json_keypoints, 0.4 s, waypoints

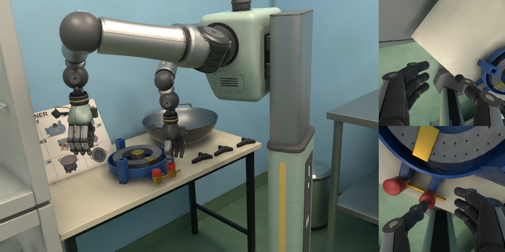R 350 22 78, 2 1 -100, 16 -99 -1, 47, tips 0 -33 145, 23 31 146, 0 31 146, -23 31 146. L 472 357 237, 0 2 -100, 33 -94 -2, 47, tips 0 33 145, 23 -31 147, 0 -31 147, -23 -31 147. Base. Camera -400 1211 684, 46 -83 -32, -88 -47 -7
{"right": {"points": [347.7, 21.0, 197.8, 344.4, 55.1, 78.1, 354.9, -10.9, 77.6], "thumb": [0.0, -33.3, 144.9], "index": [23.0, 30.8, 146.3], "middle": [0.0, 31.2, 146.5], "ring": [-23.0, 30.9, 146.4]}, "left": {"points": [471.5, 354.4, 357.0, 482.5, 325.1, 236.4, 460.7, 388.0, 237.6], "thumb": [0.0, 33.2, 145.4], "index": [23.0, -31.4, 146.8], "middle": [0.0, -31.1, 146.9], "ring": [-23.0, -31.0, 146.9]}, "base": [0.0, 0.0, 0.000]}

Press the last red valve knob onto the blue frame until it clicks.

{"right": {"points": [349.3, 19.1, 183.3, 344.8, 53.4, 63.7, 355.1, -11.8, 62.8], "thumb": [0.0, -32.4, 145.3], "index": [23.0, 31.4, 146.2], "middle": [0.0, 31.7, 146.3], "ring": [-23.0, 31.5, 146.4]}, "left": {"points": [471.0, 355.3, 356.8, 482.0, 325.9, 236.3, 460.2, 388.8, 237.3], "thumb": [0.0, 33.1, 145.5], "index": [23.0, -31.3, 146.9], "middle": [0.0, -30.8, 146.9], "ring": [-23.0, -30.9, 147.0]}}
